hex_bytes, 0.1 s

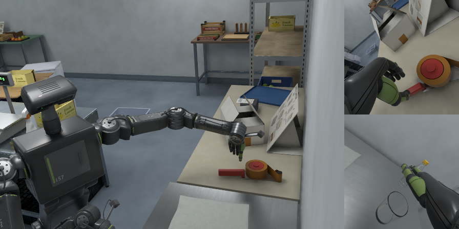R -169 843 731, 28 95 -13, 85 -31 -41, 30, tips 55 104 74, 27 143 96, 5 153 102, -18 145 98, -40 123 85. L 251 913 1405, -1 100 1, -12 0 -99, 35, tips 15 -22 124, 21 -72 125, 4 -73 125, -13 -73 121, -27 -75 109. Base. Camera 1845, -4 42 90, 100 9 0

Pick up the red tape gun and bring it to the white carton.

800800800800800800B0C8008008008008008008008008008008008008008008007F08078A38008008009F5800800800800800800800800800800800800800800800800800800
